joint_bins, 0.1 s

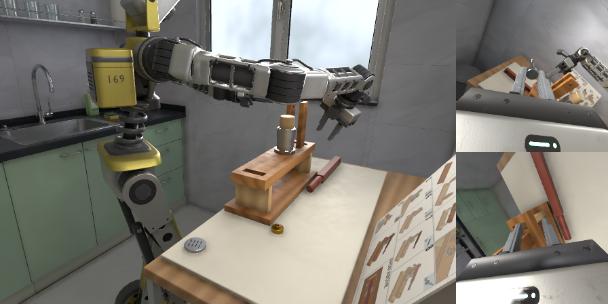R joints 74 55 -71 63 -71 85 -3, 532 -338 184, 6 50 -86, 17 -86 -48, 40. L joints 74 32 -97 110 -24 -30 125, 506 -68 260, 65 -76 -9, -67 -62 42, 23. Torso joints 453. Camera -236 -976 421, 49 81 -31, 86 -52 1

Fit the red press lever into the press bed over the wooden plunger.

121 124 125 126 117 114 113 92 128 128 128 128 128 128 128 0 128
